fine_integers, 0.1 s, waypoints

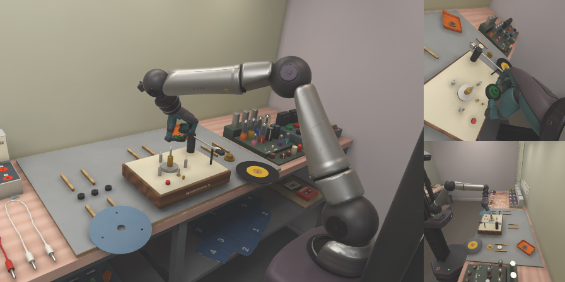R 611 59 205, 0 0 -100, 9 -100 0, 24, tips 18 21 107, 17 74 108, 6 45 63, -10 43 56, -22 41 51. Base. Camera -130 642 637, 65 -64 -41, -66 -74 11
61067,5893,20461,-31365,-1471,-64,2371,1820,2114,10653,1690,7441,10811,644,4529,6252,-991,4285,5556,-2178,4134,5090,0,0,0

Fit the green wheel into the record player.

61320,5934,20311,-31364,-1469,-31,824,1720,2914,10453,1824,6470,10494,647,4531,6244,-1002,4308,5522,-2095,4039,5170,-1497,-199,0
